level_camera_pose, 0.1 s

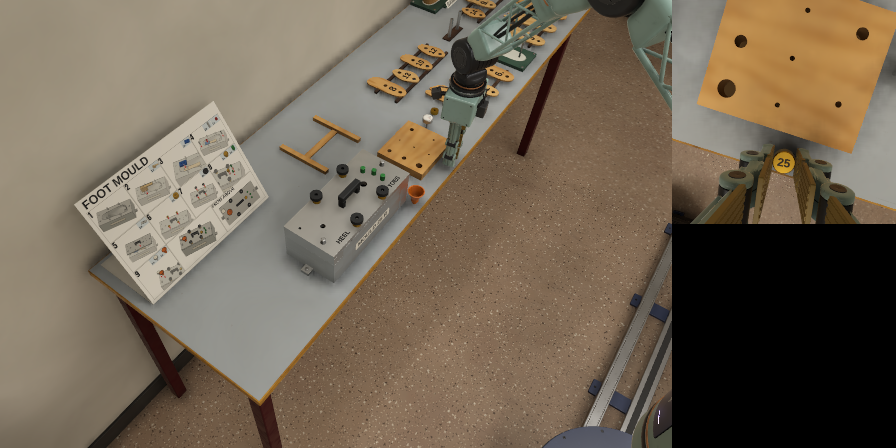R 335 1150 1158, 0 100 0, 44 0 90, 24. Base. Camera 1187, 0 79 62, 100 -1 0
R584787540500600500544500590024 B500500500

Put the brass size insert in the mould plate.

R584787540500600500544500590015
